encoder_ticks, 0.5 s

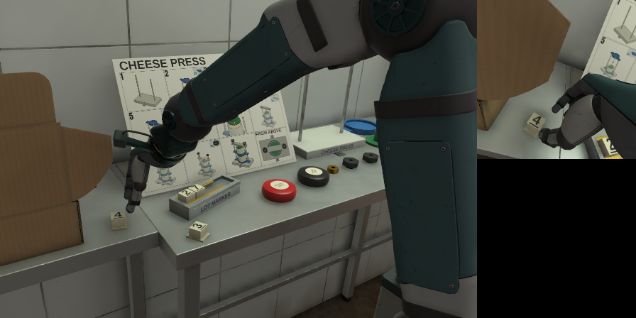R joints 82 9 116 13 31, 164 -530 54, 33 -10 -94, -29 -96 0, 20, tips 16 22 124, 16 70 125, 6 44 74. Torso joints 458. Base. Camera 400 103 430, -55 -73 -40, -81 59 5
2982,2153,3372,2199,2406,20,16,22,124,16,70,125,6,44,74,458,0,0,2048

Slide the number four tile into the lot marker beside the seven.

2968,2187,3393,2127,2444,10,15,27,124,15,60,126,6,43,74,458,0,0,2048
